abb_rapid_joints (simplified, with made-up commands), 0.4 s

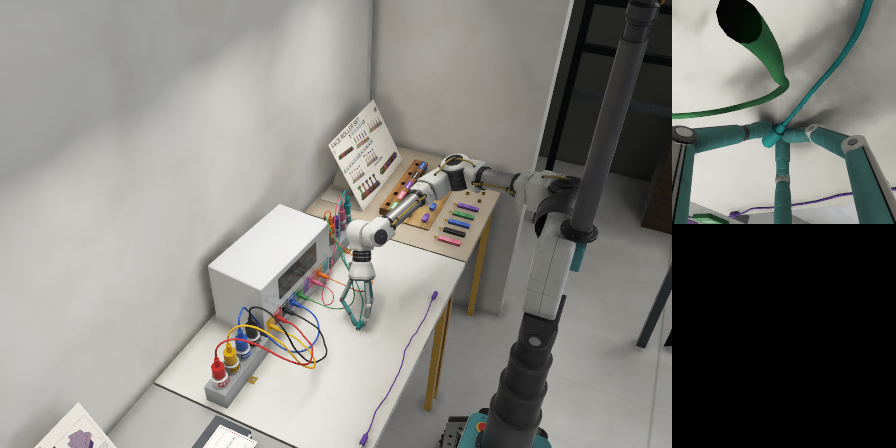R joints 77 25 -98 92 103 -58 -138, 515 78 862, -23 45 -86, -94 -32 8, 5, tips 0 -20 197, 2 1 199, -4 1 199. Torso joints 431. Base. Camera -20 1346 2341, 35 -71 -62, -90 -44 0
MoveAbsJ [76.9,24.8,-98.0,91.8,102.8,-58.2,-138.5], v10, fine, tool0;
g_MoveTo 5.1;
Set_thumb [0.0,-19.8,197.5];
Set_index [2.3,1.5,199.4];
Set_middle [-4.3,0.9,199.3];
Set_torso [430.7];
Set_base [0.0,0.0,0.0];

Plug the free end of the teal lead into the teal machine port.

MoveAbsJ [77.2,24.9,-97.9,92.0,103.2,-58.8,-138.3], v10, fine, tool0;
g_MoveTo 49.8;
Set_thumb [0.0,9.4,186.2];
Set_index [-37.3,-21.4,173.1];
Set_middle [35.9,-20.8,173.1];
Set_base [0.0,-0.1,0.0];
